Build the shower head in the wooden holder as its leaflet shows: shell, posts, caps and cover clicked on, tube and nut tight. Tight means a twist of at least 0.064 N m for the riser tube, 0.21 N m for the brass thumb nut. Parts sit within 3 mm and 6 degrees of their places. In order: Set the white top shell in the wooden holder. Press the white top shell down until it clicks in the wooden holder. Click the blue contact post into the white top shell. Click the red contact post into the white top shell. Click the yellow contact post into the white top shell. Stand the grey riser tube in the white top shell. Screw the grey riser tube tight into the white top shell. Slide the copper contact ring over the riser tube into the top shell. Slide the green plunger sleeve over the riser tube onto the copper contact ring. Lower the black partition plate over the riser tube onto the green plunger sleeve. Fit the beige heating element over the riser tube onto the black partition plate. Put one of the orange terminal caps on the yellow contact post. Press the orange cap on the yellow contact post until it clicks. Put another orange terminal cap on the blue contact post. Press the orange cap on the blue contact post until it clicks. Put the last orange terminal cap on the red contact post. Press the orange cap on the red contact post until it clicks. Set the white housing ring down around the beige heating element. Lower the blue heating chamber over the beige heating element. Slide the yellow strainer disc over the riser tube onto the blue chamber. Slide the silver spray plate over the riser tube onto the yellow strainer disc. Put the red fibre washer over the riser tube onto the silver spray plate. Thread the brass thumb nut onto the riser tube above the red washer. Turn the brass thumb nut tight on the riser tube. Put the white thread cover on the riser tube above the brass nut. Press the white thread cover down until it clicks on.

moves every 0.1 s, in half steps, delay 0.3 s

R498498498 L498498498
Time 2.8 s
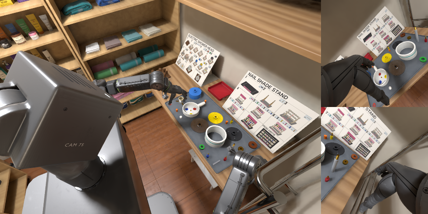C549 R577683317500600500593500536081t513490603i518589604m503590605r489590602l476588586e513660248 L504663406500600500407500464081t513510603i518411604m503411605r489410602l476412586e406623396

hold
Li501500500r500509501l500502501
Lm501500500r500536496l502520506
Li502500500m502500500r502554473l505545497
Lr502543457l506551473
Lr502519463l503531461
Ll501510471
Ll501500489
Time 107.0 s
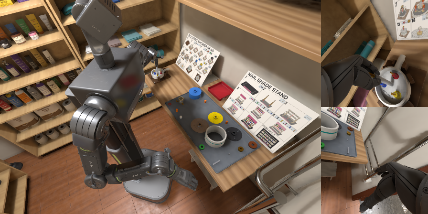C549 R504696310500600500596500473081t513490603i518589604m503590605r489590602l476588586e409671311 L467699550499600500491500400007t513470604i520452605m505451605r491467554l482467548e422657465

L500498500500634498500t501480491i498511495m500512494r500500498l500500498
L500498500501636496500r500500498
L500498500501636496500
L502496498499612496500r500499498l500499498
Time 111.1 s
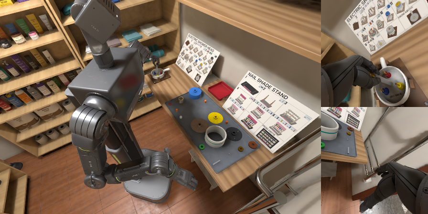C549 R503696310500600500596500473081t513490603i518589604m503590605r489590602l476588586e409671311 L466699550498600499418498443005t514468604i520452604m504451605r492466551l482467546e413644474

L504496499498554498500t500501500i500499500m499500500l500500501
L502496498498524500500m499498500
L502498498500502500500t499501500i500498500m500497501
L501498496500460502500t499501499i500498500m500496500
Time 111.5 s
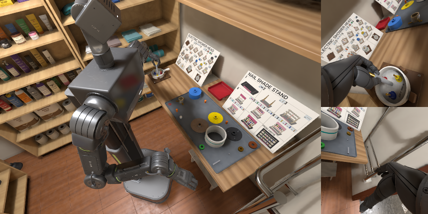C549 R504696310500600500596500473081t513490603i518589604m503590605r489590602l476588586e409671311 L466699550500600501401500511006t514469604i520451605m504451605r492466549l482467544e424638487

L501500496500416502500t499502499i500497500
L499498496500384500500i500499500e426538417
L499496496500372498500
L501496496503366496500t499501500r500500502l500500501e454540422
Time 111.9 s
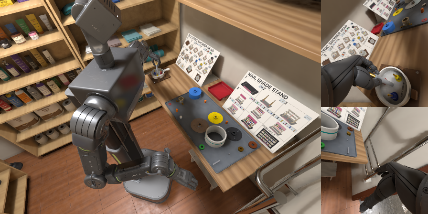C549 R504696310500600500596500473081t513490603i518589604m503590605r489590602l476588586e409671311 L467699550499600500400499509012t515473604i520449605m504448605r492466550l482467545e422639485

L505496497503366496500i500499500m501500500
L504496499505366497500l500500501
L504496501504364499500r500500501l500500501
L502496502504364499500r500500501l500500501
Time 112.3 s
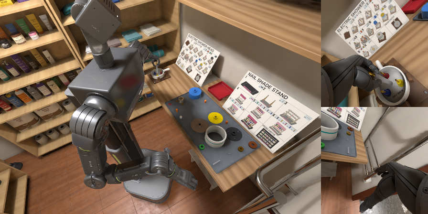C549 R503696310500600500596500473081t513490603i518589604m503590605r489590602l476588586e409671311 L466699550498600499415498448014t514474604i520448605m503447605r492467551l482467545e414643475

L502496502504368501500t499500501i500501501m501502501r499500503l500500504
L500496500504404501500t499497501i500503501m501504501
L500496500504444503500i500504500m501505500
L498498500502474502500t500495500i500506500m500506499
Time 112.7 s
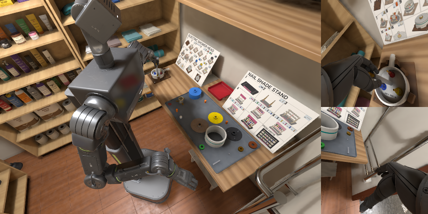C549 R504696310500600500596500473081t513490603i518589604m503590605r489590602l476588586e409671311 L467699550501600498484499401015t513474604i520447605m504447605r492467553l482467547e422658465

Lt500494500i500506500m500501499
L498498498500494502500t500499500i500506500
L498500498500504500500t501493498i499503499m500505498l500500499
L500500498500542500500t502484494i498506496m499509496r500500498l500500498
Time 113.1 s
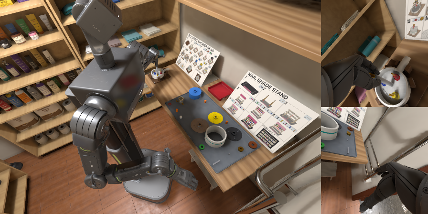C549 R504696310500600500596500473081t513490603i518589604m503590605r489590602l476588586e409671311 L467699550501600500517500401010t512472605i520451605m506450606r491467555l482467550e428661464

L498500498500584500500t502481493i498508496m499510496l501500498
L498500498500616500500t502481492m499510496r500500497l501500498
L498498498500630498500t502479491i498509496m500511495l501499498
L496498499500632498500t502478490i497510495m500512494r500500498e440420545
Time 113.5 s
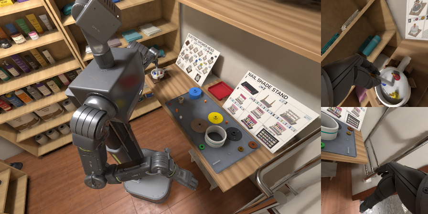C549 R504696310500600500596500473081t513490603i518589604m503590605r489590602l476588586e409671311 L467699550500600500513500401007t513471605i520452606m505451605r491467555l482467549e427661464

L498498500500634498500t502478490i497511496m499514494r500500498l500500498e475436553
L500498500500634498500m499514493r500500498l500500498
L500498500501634496500i497511495r500500498
L502498500501636496500
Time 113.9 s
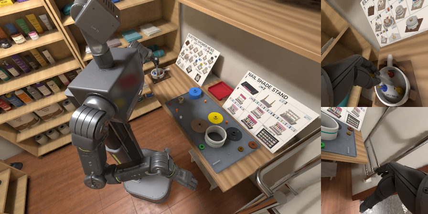C549 R503696310500600500596500473081t513490603i518589604m503590605r489590602l476588586e409671311 L467699550499600499445499416005t513469604i521453605m506450606r491466552l482466547e414648469

L502496498501628496500t501478490r500499498l500499498
L502496498501592496500
L502496498499550496500
hold
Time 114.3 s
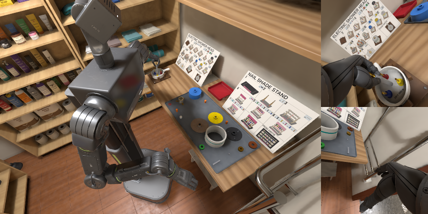C549 R504696310500600500596500473081t513490603i518589604m503590605r489590602l476588586e409671311 L466699550499600500401499488005t513470604i520453605m506450606r492467550l482466545e421640484

Li498510496m498513494r500499499
L500496498500502502500
hold
Lt500488496i499505498m499507497
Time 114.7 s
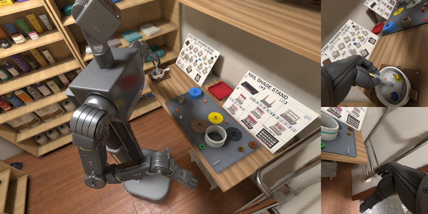C549 R504696310500600500596500473081t513490603i518589604m503590605r489590602l476588586e409671311 L466699550501600500402501519006t513470604i520453605m507451606r492466548l482465543e426638488

L502496498500502500500t500501500i499500500m501500500r500501500
L502496498500504500500t500501500i500499500m501499500
L502498498500504500500t500501500i500498500m501498500
L500498498500480500500t500501500i500498500m500497500
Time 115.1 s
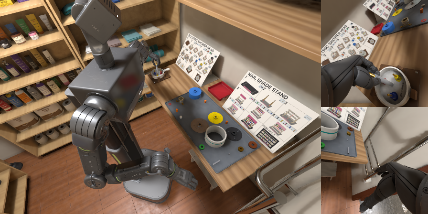C549 R504696310500600500596500473081t513490603i518589604m503590605r489590602l476588586e409671311 L466699550500600500402500519006t513470604i520453605m505451606r492465548l482465543e426637489

L500500498500438502500t500502500i500497500m500497500e446514457
L499500496500398500500t499503500i500497500m500496500e424528429
L499498496502376500500e429540414
L499496496502368498500m500499500r500500502l500500501
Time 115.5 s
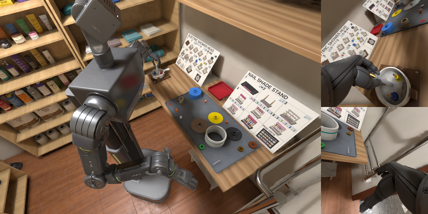C549 R504696310500600500596500473081t513490603i518589604m503590605r489590602l476588586e409671311 L467699550500600500402500518011t513473605i520451605m506449606r492466548l482465543e426638488

L503494496503366496500i500499500r500501503l501502503e468546424
L504496499505366497500t500500499m499501499r500501503l500502504
L504496499505364497500
L502496500504364499500r500500502l500500502
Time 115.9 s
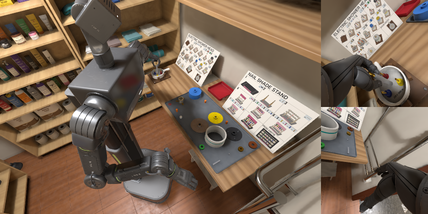C549 R503696310500600500596500473081t513490603i518589604m503590605r489590602l476588586e409671311 L466699550498600499410498456017t513476605i520448605m506445606r492466548l482465543e415643476

L502496502504362501500i500499500l500500502
L500496500504384501500t500496500i500504500m500504500r500499504l501500503e581558485
L500494500504424501500
L498496500504462503500i499505500m500504500
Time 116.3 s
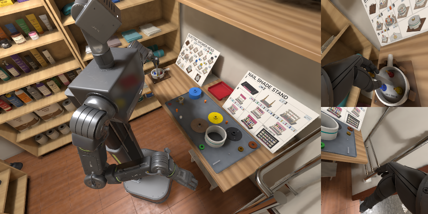C549 R504696310500600500596500473081t513490603i518589604m503590605r489590602l476588586e409671311 L467699550500600498466498406017t513476604i520447605m505446605r492467551l482467547e417653466

L498498500502484502500t500497500i499505500m499500500
Lt500501500i500505500m500499500
L498498498500496500500t500497499i500502499m500502499
L498500498500520500500t501489497i499504498m500506498r500500498l500500498
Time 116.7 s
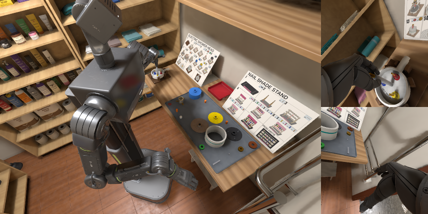C549 R504696310500600500596500473081t513490603i518589604m503590605r489590602l476588586e409671311 L467699550501600500516500401010t513473604i520451605m506449605r492466555l482467550e427660464

L498500498500564500500t501487495i498505497m500507497
L498500498500602500500t501490497m500505498r500500498
L498498498500624500500t501488496m500505498r500500498l501500498
L496498497500632498500t501486495i499507497m499506497r500500498e427416541
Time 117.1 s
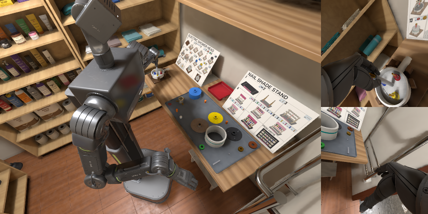C549 R504696310500600500596500473081t513490603i518589604m503590605r489590602l476588586e409671311 L467699550500600500517500401008t513472604i520452605m505450605r492466555l482467550e427661464

L496498499500634498500t501484494i499508497m499508497r500500498l501500498e460430546
L498498500500634498500t502483493i498509496m499509496r500500498l500500498
L498496500501634496500t502481492i497510496m500510495r500500498l500500498
L500496500501636496500r500500498l500500498
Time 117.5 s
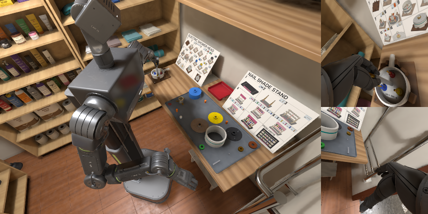C549 R503696310500600500596500473081t513490603i518589604m503590605r489590602l476588586e409671311 L467699550499600499454499411006t513470604i520452605m505450605r492466552l483467547e414650468

L500496502501636496500i498511496m500511495r500500498
L502496500501614494500t501490497i499506498m500506498r500500499
L502496500501574496500t499500500i500501500m499500500r500500501l500500501
L502496498500538498500t499501500i500499500m500498500
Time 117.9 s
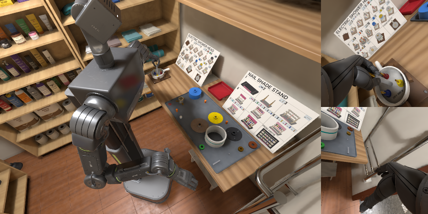C549 R504696310500600500596500473081t513490603i518589604m503590605r489590602l476588586e409670311 L466699550498600499405498469006t513469603i519452605m505450604r492466550l482467545e416641479

L502496498500516500500t499501499i500498499m500497500
L500498498500484500500t499501499i500498499m500497500
L500498498500438500500
L500498498500398500500m500499500e431536428
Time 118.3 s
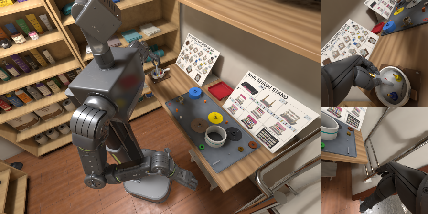C549 R504696310500600500596500473081t513490603i518589604m503590605r489590602l476588586e409670311 L466699550500600500402500520009t514472604i520451605m504450604r492466550l482467545e426637489

L499496496500376500500t499499500e431542414
L499496496500368498500m500501500
L501496496503366496500
L504496499505366497500e495556432
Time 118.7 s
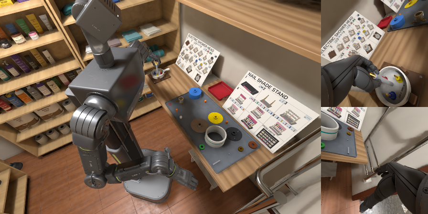C549 R504696311500600500596500473081t513490603i518589604m503590605r489590602l476588586e409670311 L467699550499600500400499493012t514473603i520449604m504447604r492466550l482467546e420640483

L504496499505366497500i499502500e525568443
L504496501504364499500
L502496502504364501500i500501500
L500496500504384501500t500499502i500497501m501503501r500500506l500500505
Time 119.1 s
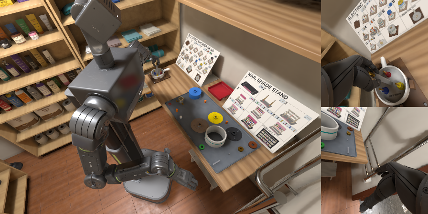C549 R504696310500600500596500473081t513490603i518589604m503590605r489590602l476588586e409671311 L466699550499600499440498420011t513472603i520449604m504448605r492466550l482467546e414650468

L498496500502424500500t500499501
L498498498502462500500t500503500m501504500
L498500498500484502500t500498500i500501500m501501500l500500501
Lt501489497i500506498m500504497r499500499l500500499
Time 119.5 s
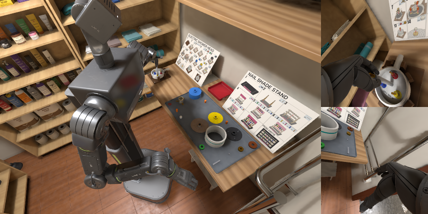C549 R504696310500600500596500473081t513490603i518589604m503590605r489590602l476588586e409671311 L467699550500600500508500400011t513473604i520448605m505449605r492467553l482467548e427660464

L500500498500496500500t501484496i499508498m500506497r500500497l501500498
L500500498500520500500t501489497i499504499m499505498
L500500500500564500500t501488496i499504499m499506498r500500497l501500498
L500500500500602500500t502486495i499505498m499507497l500500498
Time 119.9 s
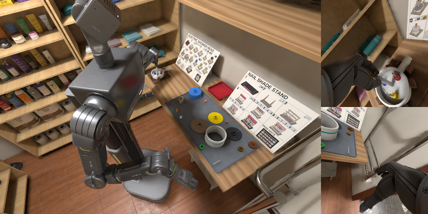C549 R504696310500600500596500473081t513490603i518589604m503590605r489590602l476588586e409671311 L467699550500600500519500402009t513472604i520449605m505451605r492466556l482467550e428661464

L498500500500624500500t502484493i499507497m500508496r500500498l500500498
L498498500500632498500t502482492i499507497m500509495r500500498l500500498e422410544
L498498500500634498500t501480491i499509497m500510495r500500498e457426552
L500498500500634498500t501480491m500511495r500500498l500500498
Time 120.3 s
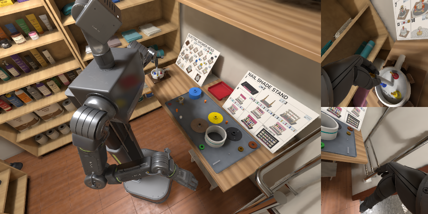C549 R504696310500600500596500473081t513490603i518589604m503590605r489590602l476588586e409671311 L467699550499600500482500402006t513470604i519450605m504451605r492467552l482467547e418654466

L500498500500634498500r500500498
L502498500501636496500r500499498l500499498
L502498500499636496500
L504496499499614496500
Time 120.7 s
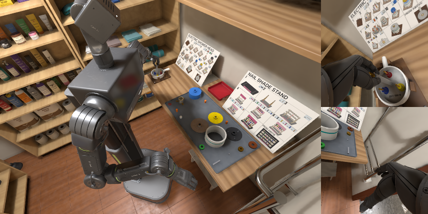C549 R503696310500600500596500473081t513490603i518589604m503590605r489590602l476588586e409671311 L466699550498600499424498435006t514469604i520450605m504451605r492467550l482467545e413645472

L504496499501572496500
Lt500480491i498509496r499499499l500499499
L503496496
hold
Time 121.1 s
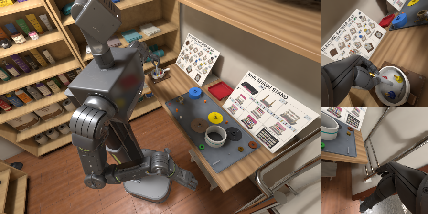C549 R504696310500600500596500473081t513490603i518589604m503590605r489590602l476588586e409671311 L466699550500600500401500511005t514469604i520451605m504452605r492466548l482466543e425638488

hold
L503496496498502502500t499484494i499507498m500507497r500499500
Lt499495498i500502499m500502499
L503498496500504500500t500501500i500499500m500499500r500501500
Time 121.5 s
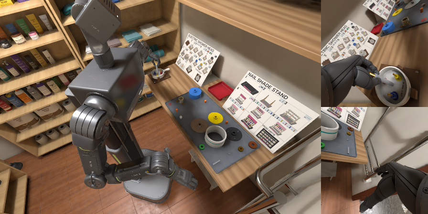C549 R504696310500600500596500473081t513490603i518589604m503590605r489590602l476588586e409671311 L466699550501600501402501519006t514469604i519450604m504452605r491465547l482465543e426637488

L503498496500496500500t500501500i500499500r500501500
L501498496500460500500t500501500i500498500m500498500
L500498498500416502500t500501500i500497500m500497500
L499498496500386500500t500500499i500499500e428538420
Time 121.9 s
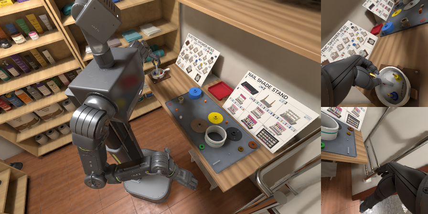C549 R504696310500600500596500473081t513490603i518589604m503590605r489590602l476588586e409671311 L467699550500600500402500520009t514472604i520449605m504451605r491465547l482465543e426637489

L499498496502372498500i500501500
L501496496503366496500t500501500m500498500r500500501l500500501e454542420
L503496496503366496500i500500501l501502502
L504496499505364497500r500500502
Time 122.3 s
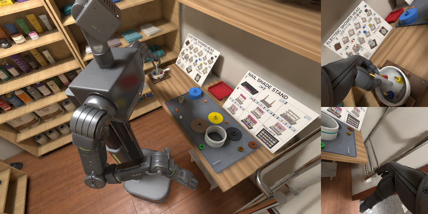C549 R504696310500600500596500473081t513490603i518589604m503590605r489590602l476588586e409670311 L466699550498600499406498466012t514473604i520448605m504448605r492465547l482465543e416642478

L504496501504364499500l500501502
L502496502504364499500i500500499r500500502
L502496502504370501500t499499501i500504500m501502501r500501506l500500506
L500496500504404501500t499496500i500505500m501504500
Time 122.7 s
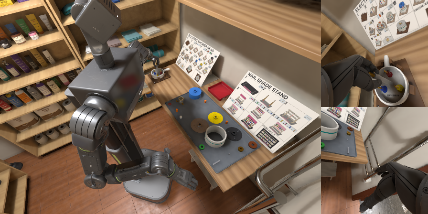C549 R504696310500600500596500473081t513490603i518589604m503590605r489590602l476588586e409671311 L467699549500600498457498410014t514474604i520448606m504447605r492466549l482467545e415651467

L500496500504444503500t499496500m501505500r500500504
L498498498502474502500t499495500i500506500m500505500
Lt500495499i500503499m500502499
L498500498500494502500t502486495i499506497m499506497r500500498l500500498
